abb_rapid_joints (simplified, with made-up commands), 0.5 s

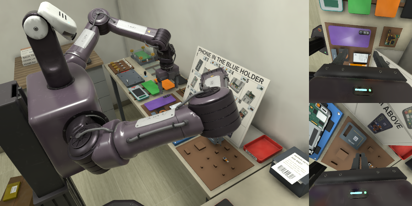R joints 112 30 -120 92 -71 17 105, 525 -167 51, 0 -1 -100, 71 -70 1, 5. L joints 124 34 -131 94 -68 27 55, 527 222 96, -1 0 -100, 100 0 -1, 81. Torso joints 677. Base. Camera 75 -651 723, 31 75 -58, 88 -45 -11
T_ROB_R: MoveAbsJ [111.8,30.4,-120.1,92.2,-70.8,17.2,104.6], v10, fine, tool0;
T_ROB_R: g_MoveTo 5.0;
T_ROB_L: MoveAbsJ [124.4,34.0,-131.2,93.9,-67.9,26.5,54.7], v10, fine, tool0;
T_ROB_L: g_MoveTo 81.0;
Set_torso [676.9];
Set_base [0.0,0.0,0.0];

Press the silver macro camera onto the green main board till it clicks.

T_ROB_R: MoveAbsJ [107.3,12.8,-115.2,79.2,-72.1,19.7,110.6], v300, fine, tool0;
T_ROB_R: g_MoveTo 5.8;
T_ROB_L: MoveAbsJ [124.6,34.0,-131.2,94.0,-68.0,26.6,54.7], v10, fine, tool0;
Set_base [0.0,-0.1,0.0];
